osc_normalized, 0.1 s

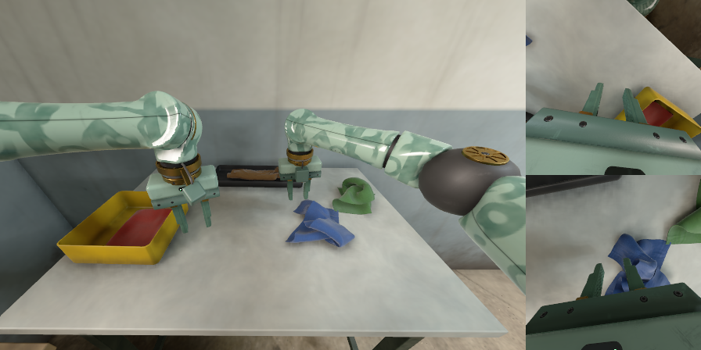R 653 -108 908, 1 -7 -100, 3 -100 7, 36. L 490 141 960, 0 1 -100, -35 94 1, 36. Base. Head 0 32. Camera 227 0 1242, 85 0 -52, 0 -100 0

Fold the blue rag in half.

[0.002, 0.001, -0.047, 0.000, 0.000, 0.000, 0.35, 0.000, 0.000, 0.000, 0.000, 0.000, 0.000, 0.35, 0.000, 0.000, 0.000, 0.000, 0.000]
